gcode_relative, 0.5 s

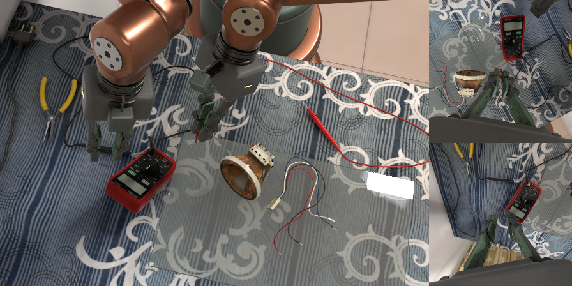R 659 -46 913, 22 -14 -97, -52 82 -23, 24. L 545 77 880, 33 -11 -94, -53 -85 -8, 8. Camera 954 232 1805, -39 -12 -91, -39 92 4

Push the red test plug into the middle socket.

T1 G91 G1 X9.2 Y-4.1 Z7.7 A-0.2 B1.0 C0.0 S24.0
T2 G91 G1 X19.5 Y-39.7 Z-37.0 A8.2 B-4.3 C-15.2 S0.0
